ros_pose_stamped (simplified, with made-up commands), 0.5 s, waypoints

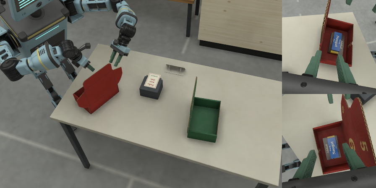R 544 21 279, 0 39 -92, 100 0 0, 59. L 595 157 240, -1 -67 -74, -100 -1 2, 34. Base. Camera 1629 -488 1445, -48 39 -78, 69 72 -7
right_pose: {position: {x: 0.5442, y: 0.0208, z: 0.2793}, orientation: {x: -0.692, y: -0.694, z: -0.142, w: 0.141}}
right_gripper: {position: 0.0592}
left_pose: {position: {x: 0.5954, y: 0.1571, z: 0.2401}, orientation: {x: 0.666, y: -0.655, z: 0.248, w: 0.258}}
left_gripper: {position: 0.0338}
base: {forward: 0.0000, left: 0.0000, turn_left: 0.000}

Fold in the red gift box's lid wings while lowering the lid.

right_pose: {position: {x: 0.5826, y: -0.0433, z: 0.3451}, orientation: {x: -0.668, y: -0.670, z: -0.226, w: 0.231}}
left_pose: {position: {x: 0.6232, y: 0.1517, z: 0.2492}, orientation: {x: 0.653, y: -0.639, z: 0.286, w: 0.288}}
base: {forward: -0.0001, left: 0.0000, turn_left: 0.000}
